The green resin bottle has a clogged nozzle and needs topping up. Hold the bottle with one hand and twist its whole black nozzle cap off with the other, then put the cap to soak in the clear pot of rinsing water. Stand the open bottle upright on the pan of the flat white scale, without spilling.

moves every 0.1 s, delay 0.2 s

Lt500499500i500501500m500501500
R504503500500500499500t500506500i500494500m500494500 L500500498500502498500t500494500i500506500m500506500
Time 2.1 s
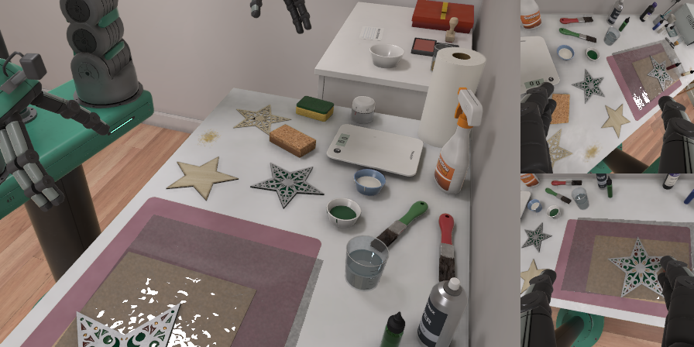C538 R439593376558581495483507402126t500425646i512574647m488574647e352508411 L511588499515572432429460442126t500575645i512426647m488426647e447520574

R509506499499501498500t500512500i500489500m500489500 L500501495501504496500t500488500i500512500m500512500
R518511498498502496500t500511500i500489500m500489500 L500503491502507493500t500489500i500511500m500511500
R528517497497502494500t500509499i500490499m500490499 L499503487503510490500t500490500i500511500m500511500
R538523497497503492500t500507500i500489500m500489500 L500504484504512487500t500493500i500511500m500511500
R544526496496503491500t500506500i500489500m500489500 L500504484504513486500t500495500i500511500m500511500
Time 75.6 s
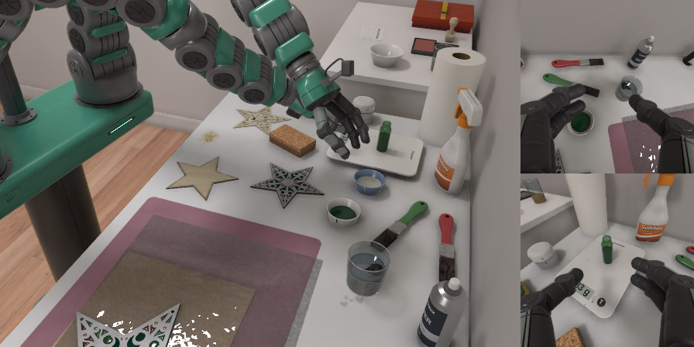C538 R549642487586548518520500402060t500461645i512538647m488538647e450562455 L542621427553567449446481418054t500536646i512465647m488464647e471533497

hold
hold
hold
hold
hold
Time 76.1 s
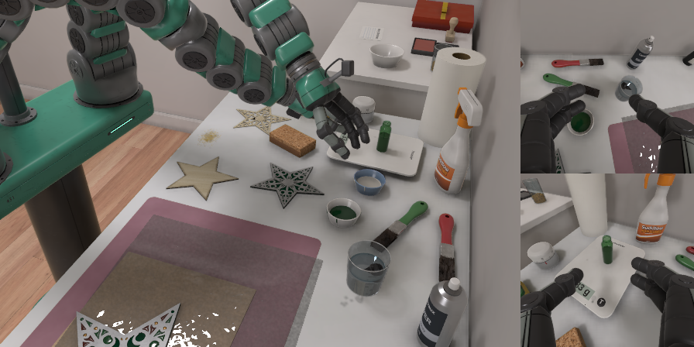C538 R549642487586548518520500402060t500461645i512538647m488538647e450562455 L542621427553567449446481418054t500536646i512465647m488464647e471533497

hold
hold
hold
hold
hold
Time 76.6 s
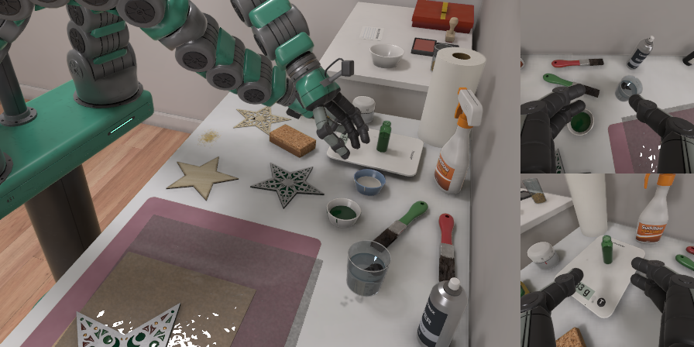C538 R549642487586548518520500402060t500461645i512538647m488538647e450562455 L542621427553567449446481418054t500536646i512465647m488464647e471533497

hold
hold
hold
hold
hold
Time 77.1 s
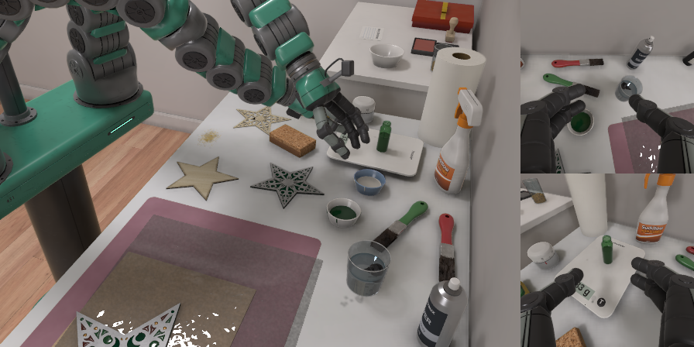C538 R549642487586548518520500402060t500461645i512538647m488538647e450562455 L542621427553567449446481418054t500536646i512465647m488464647e471533497

hold
hold
hold
hold
hold
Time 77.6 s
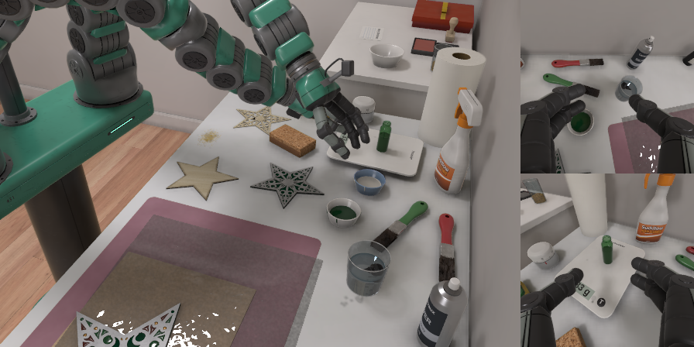C538 R549642487586548518520500402060t500461645i512538647m488538647e450562455 L542621427553567449446481418054t500536646i512465647m488464647e471533497

hold
hold
hold
hold
hold
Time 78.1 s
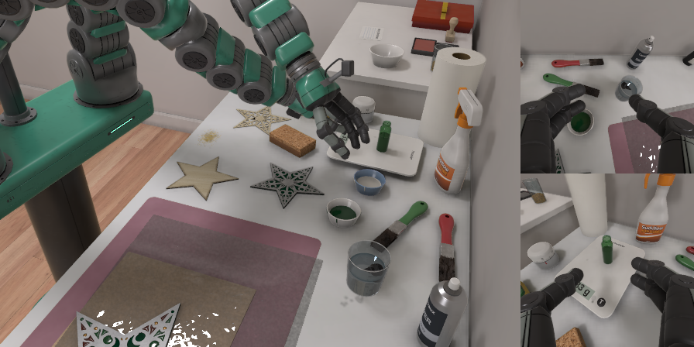C538 R549642487586548518520500402060t500461645i512538647m488538647e450562455 L542621427553567449446481418054t500536646i512465647m488464647e471533497

hold
hold
hold
hold
hold
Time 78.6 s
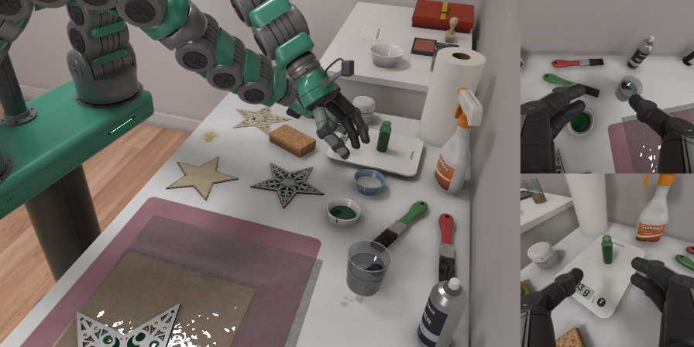C538 R549642487586548518520500402060t500461645i512538647m488538647e450562455 L542621427553567449446481418054t500536646i512465647m488464647e471533497

hold
hold
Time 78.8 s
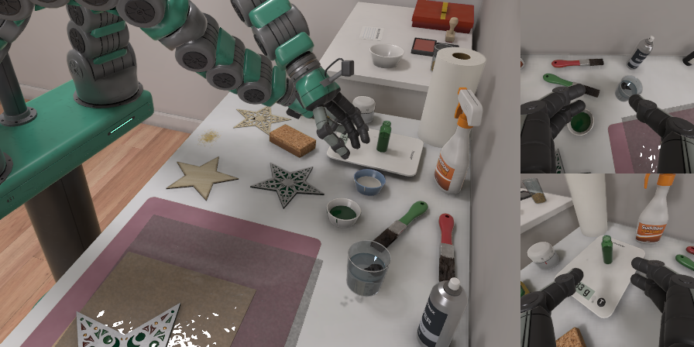C538 R549642487586548518520500402060t500461645i512538647m488538647e450562455 L542621427553567449446481418054t500536646i512465647m488464647e471533497

hold
hold
hold
hold
hold
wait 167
done
